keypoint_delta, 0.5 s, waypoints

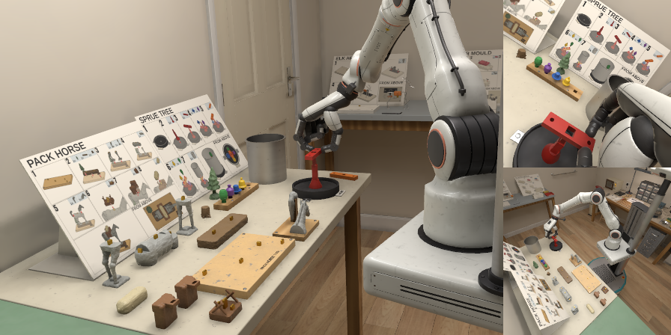R 168 411 1545, -6 100 -7, -91 -3 41, 8, tips 24 45 154, 25 85 156, 9 64 89, -15 61 79, -31 59 72. Base. Camera 1341, -2 27 96, 100 8 0

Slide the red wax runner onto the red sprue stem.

R500521501493499502508500496t501508497i501492497m500500500r500501500l501500500 B500500500
